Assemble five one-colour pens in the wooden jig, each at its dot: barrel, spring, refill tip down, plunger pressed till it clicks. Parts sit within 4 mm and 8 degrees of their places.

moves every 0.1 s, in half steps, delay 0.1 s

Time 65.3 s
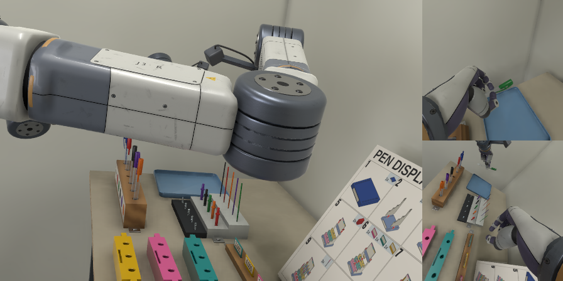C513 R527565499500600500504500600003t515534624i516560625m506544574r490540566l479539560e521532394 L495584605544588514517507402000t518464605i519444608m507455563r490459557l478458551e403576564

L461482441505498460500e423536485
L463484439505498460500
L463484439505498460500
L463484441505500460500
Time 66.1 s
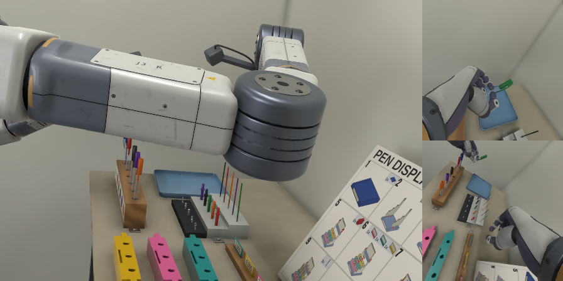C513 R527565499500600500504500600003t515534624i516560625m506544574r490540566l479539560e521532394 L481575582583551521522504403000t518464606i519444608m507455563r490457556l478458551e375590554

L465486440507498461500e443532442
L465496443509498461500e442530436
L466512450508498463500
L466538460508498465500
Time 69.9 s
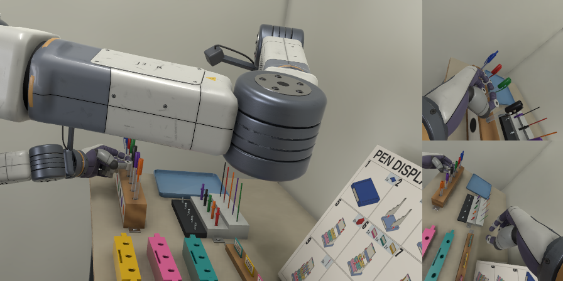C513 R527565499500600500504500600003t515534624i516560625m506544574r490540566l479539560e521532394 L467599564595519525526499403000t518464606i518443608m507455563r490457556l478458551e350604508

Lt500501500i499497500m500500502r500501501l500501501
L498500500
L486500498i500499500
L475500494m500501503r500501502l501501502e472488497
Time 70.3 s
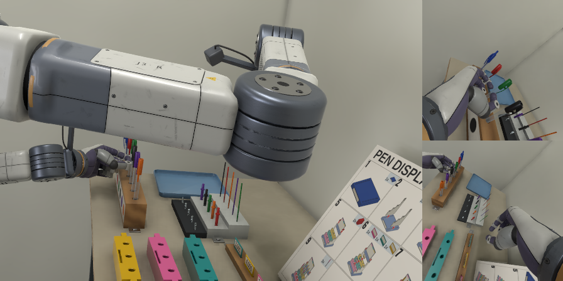C513 R527565499500600500504500600003t515534624i516560625m506544574r490540566l479539560e521532394 L467599564595519525526499403004t518466606i518440608m507455564r490458556l478459551e350604508

L467500490m500501505r500503503l501501505
L465500490m500501507r500501506
L469500493m500500506
L475500494r500500503l500500502
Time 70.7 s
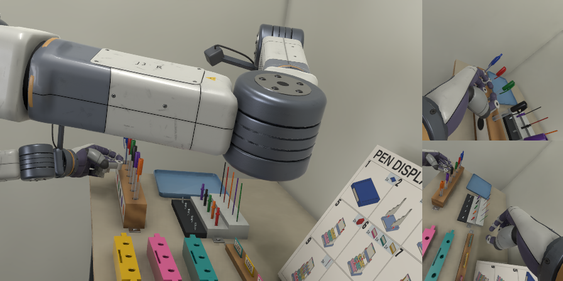C513 R527565499500600500504500600003t515534624i516560625m506544574r490540566l479539560e521532394 L461599563595519525526499403003t518466606i518440608m507457570r490460560l478460556e344601506

Lm499500502r500500502l500500502
Lr500500502
L500500500r500500502l500500502
Lm500500501r500500502
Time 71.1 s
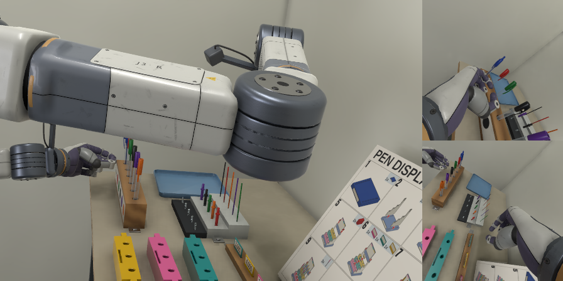C513 R527565499500600500504500600003t515534624i516560625m506544574r490540566l479539560e521532394 L458598562595519525526499403003t518466606i518439608m506457574r490460564l478460558e340600504

Ll501500501
B500500505
B500500519
B500500537
L500502502 B500500553
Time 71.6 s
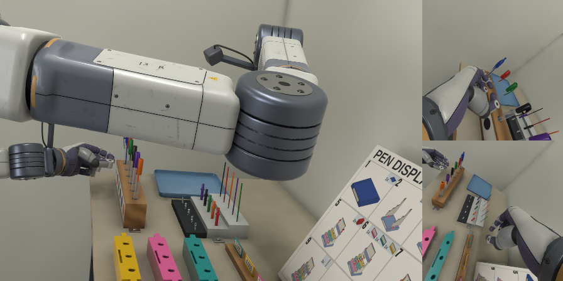C513 R526565501500600500502500600003t515534624i516560625m506544574r490540566l479539560e522532397 L455598563595519527527499404003t518466606i518439608m506457574r490460566l479460559e339600503

B500500564
B500500568
B500500565
B500500556
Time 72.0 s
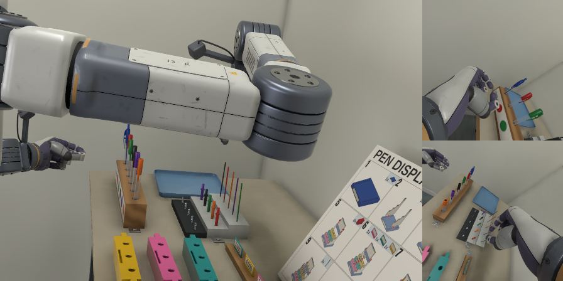C513 R514565523500600500485500599003t515534624i516560625m506544574r490540566l479539560e528532419 L434599572589519542543499410003t518466606i518439608m506457574r490460566l479460559e329600493

B500500543
B500500524
hold
hold
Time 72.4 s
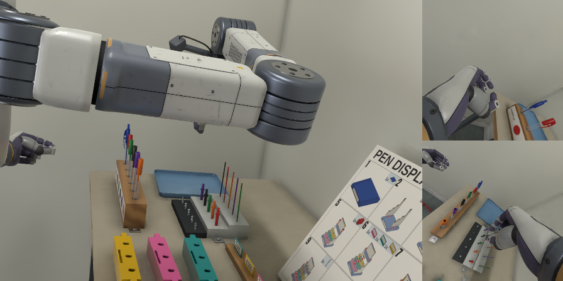C513 R502565537500600499473500596003t515534624i516560625m506544574r490540566l479539560e529532436 L417599576583519553554499416003t518466606i518439608m506457574r490460566l479460559e323600485

hold
hold
hold
R499506504500506500500t500501500 L512500488500504498500
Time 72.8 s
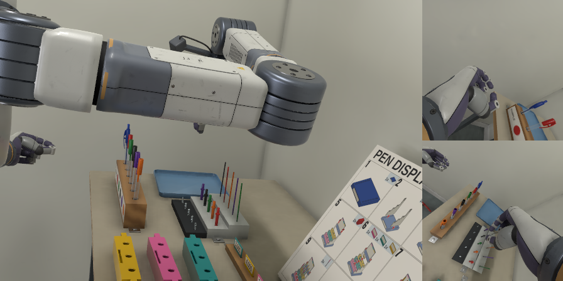C513 R502565537500600500473500596003t515534624i516560625m506544574r490540566l479539560e529532436 L417599576583519553554499416003t518466606i518439608m506457574r490460566l479460559e323600485

R499512506500514500500t500505499i500496499m500500499r500500499l500501499 L527498474502510498500
R498520510500524498500t500501500i500501500m500500501r500501500l500501500 L541498458503514496500
R498524514502530498500t500499500i500501500r500500501 L546498453503516496500e508502491
R497530518502536498500m500500501r500500501 L549498449501518496500e507502493
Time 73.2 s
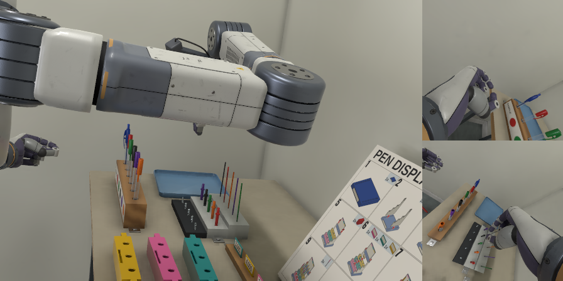C513 R502567538500600500481500598000t515537624i516558625m506544574r490540566l478539559e529532437 L421598571585517549550500413003t518466606i518439608m506457574r490460566l479460559e324600483

R497532520500538498500 L549498451503518496500e507504495
R497532520500538498500 L551498452503518496500e512506492
R497532518500538498500 L551498450503518496500e513506494
R497532518500538498500 L551496450503518496500e513504494
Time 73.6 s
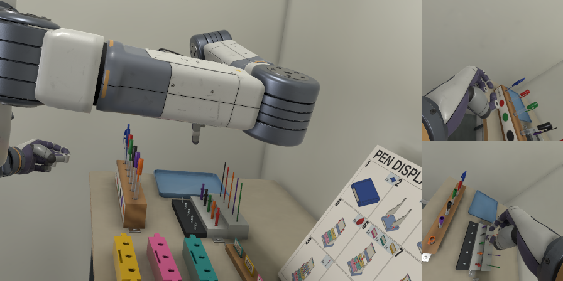C513 R502572541501600500503500600002t515535624i516560625m506544575r490540566l478540560e528534440 L430598562591514540541499409003t518466606i518439608m506457574r490460566l479460559e326601481

R497532518500540498500 L551498450501518494500e515506494
R497532520501540496500 L551498450501518494500e515506496
R497532518501538496500 L549498451501518496500e514506498
R497532518500538498500 L551498452503518496500e516506499
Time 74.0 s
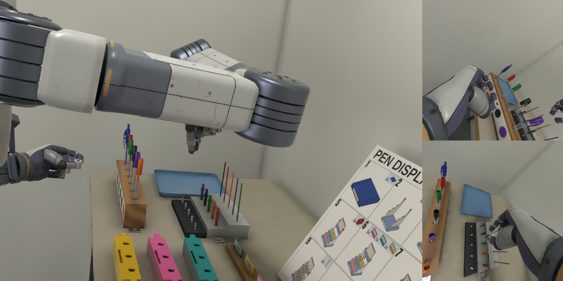C513 R501579545502600500530499595002t515535624i516560625m506544575r490540566l478540560e526536446 L441597552595511529529499404003t518466606i518439608m506457574r490460566l479460559e330602480

R497532518500538498500 L548498453503518496500e518508499
R497532520500538498500 L541498458501514496500e516508501
R496536522498538498500 L529500470500510498500
R495552528498534498500 L517500485500506498500
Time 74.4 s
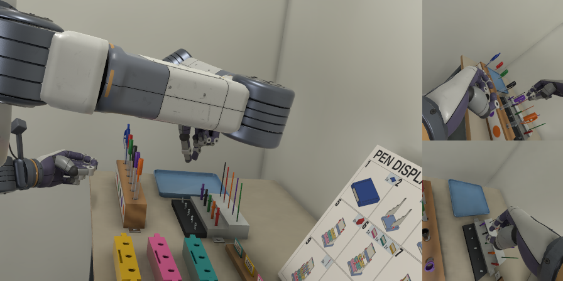C513 R501586549504600499556498582002t515535624i516560625m506544575r490540566l478540560e522539454 L452597541598508517517500401003t518466606i518439608m506457574r490460566l479460559e333604479

R492568533498530498500
R492578535500520498500e463536542
R492578533e466532535
R493564527
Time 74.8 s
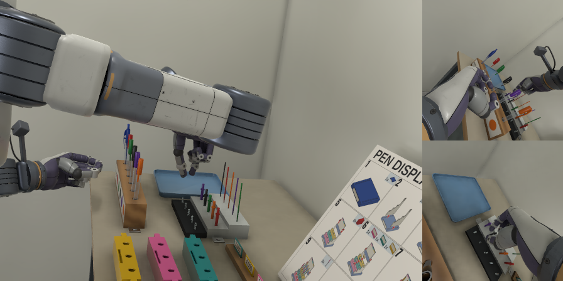C513 R499598555505600497572498569002t515534624i516560625m506544575r490540566l478540560e515546463 L454597538599507514514500401003t518466606i518439608m506457574r490460566l479460559e334604479

R495544517500500500500
R498522510
R499508504
hold
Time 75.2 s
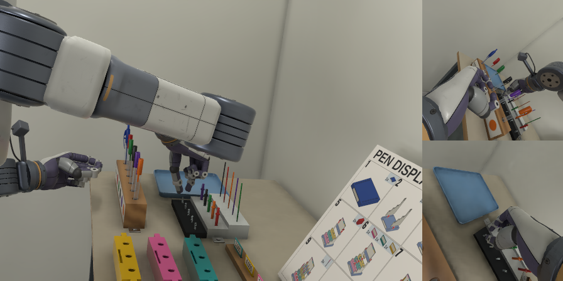C513 R499608559505600497573498568002t515534624i516560625m506544575r490540566l478540560e510550467 L454597539599507514514500401003t518466606i518439608m506457574r490460566l479460559e334604479

hold
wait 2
R500508500
R500516500
R498522500
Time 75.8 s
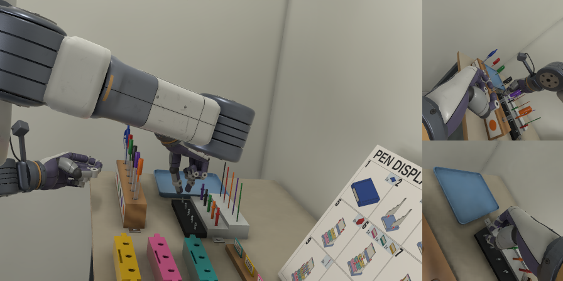C513 R498608560505600498573498568002t515534624i516560625m506544575r490540566l478540560e510550467 L454596539599507514514500401003t518466606i518439608m506457574r490460566l479460559e334604479

R498520500
R498520498
R500518498
hold
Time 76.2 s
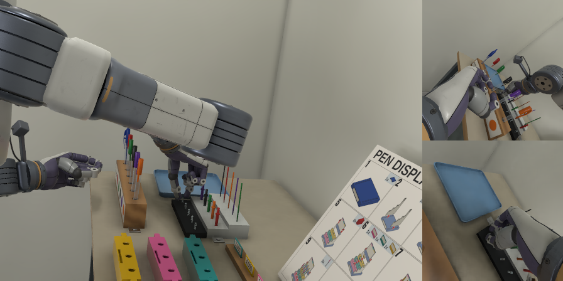C513 R498612559505600497573498568002t515534624i516560625m506544575r490540566l478540560e509552467 L454596539599507514514500401003t518466606i518439608m506457574r490460566l479460559e334604479

hold
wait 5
R502500498
R504500499
hold
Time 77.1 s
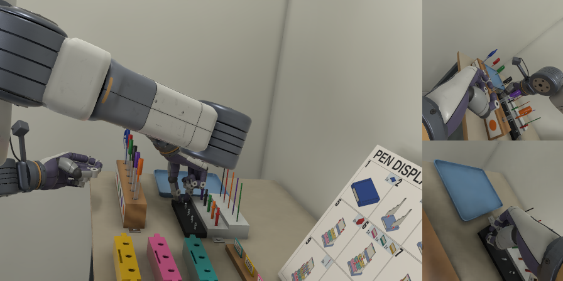C513 R498614559505600497573498568002t515535624i516560625m506544575r490540566l478540560e509553466 L454596539599507514514500401003t518466606i518439608m506457574r490460566l479460559e334604479

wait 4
Rt500501500m500500499
Rt500502500i500499500m500500498r500500498l500500499
Rm500500497r500500497l501500498
hold
Rt500502500i500499500m500500498
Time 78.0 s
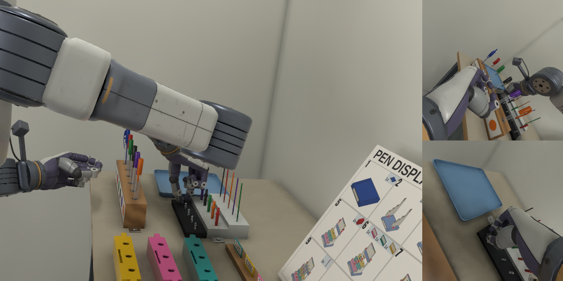C513 R499614559505600497573498568001t515536624i516559625m506544574r490540566l478540559e510553466 L454596539599507514514500401003t518466606i518439608m506457574r490460566l479460559e334604479

Rl500500499
Rr500501499
Rt500501500i500499500
hold
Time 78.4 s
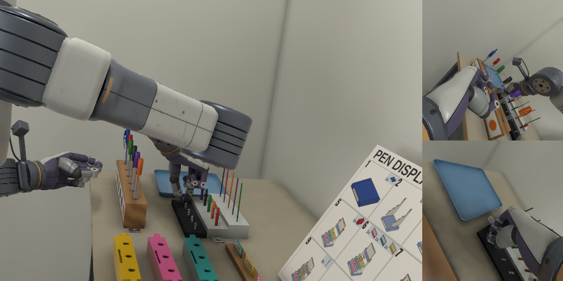C513 R499614559505600497573498568000t515538624i516558625m506544571r490540563l479540557e510553466 L454596539599507514514500401003t518466606i518439608m506457574r490460566l479460559e334604479

Rt500501500i500501500m500500503r500499503l500499502
Rt500502500i500499500m500500501r500499502l500500501
Rr499500500
Rm500500498r500501498l500500499
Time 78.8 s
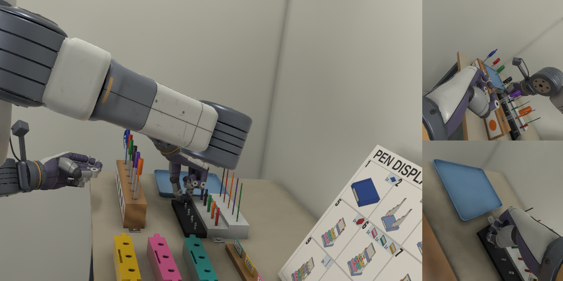C513 R499614559505600497573498568000t515539624i516558625m506544573r490540565l479539558e510553466 L454596539599507514514500401003t518466606i518439608m506457574r490460566l479460559e334604479

Rt500502499i500498499
hold
R502498500
R500488500i500499500
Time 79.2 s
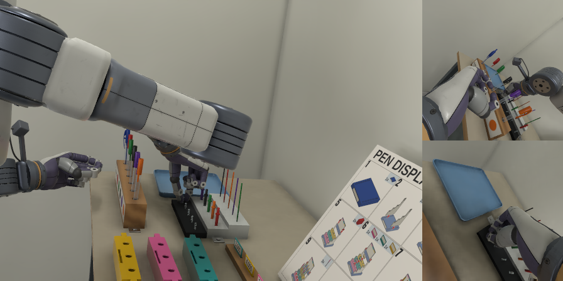C513 R499614559505600497573498568000t516539624i516556625m506544571r490541563l478539557e510553466 L454596539599507514514500401003t518466606i518439608m506457574r490460566l479460559e334604479

R498470502
R491448507e505472509
R484428512l501501499e504462513
R471410515500498500500e498454522
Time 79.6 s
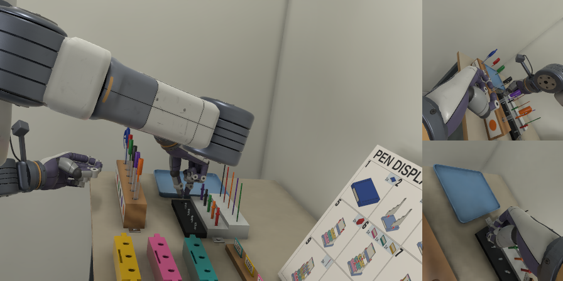C513 R498608559505600498573498568000t516540624i516557625m506544571r490541563l478539557e510550467 L454597539599507514514500401003t518466606i518439608m506457574r490460566l479460559e334604479

R460402520500496500500e491452527
R443406527500490500500
R428418533498482500500
R413432538498476500500
